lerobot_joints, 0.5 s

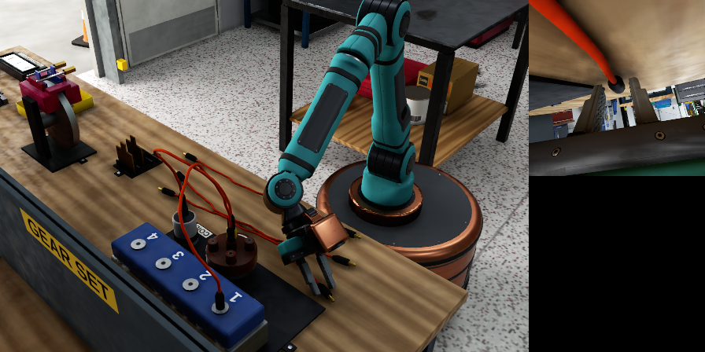R joints -35 17 105 64 50 -103, 625 579 19, -10 78 -62, -99 -12 0, 31. Camera 1065 1336 929, -30 -76 -58, -93 38 -1
{"j1.pos": -34.7, "j2.pos": 17.3, "j3.pos": 104.6, "j4.pos": 64.2, "j5.pos": 50.4, "j6.pos": -102.7, "grip.pos": 28}

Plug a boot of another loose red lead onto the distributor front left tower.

{"j1.pos": -34.7, "j2.pos": 17.5, "j3.pos": 104.7, "j4.pos": 64.2, "j5.pos": 50.3, "j6.pos": -102.9, "grip.pos": 0}
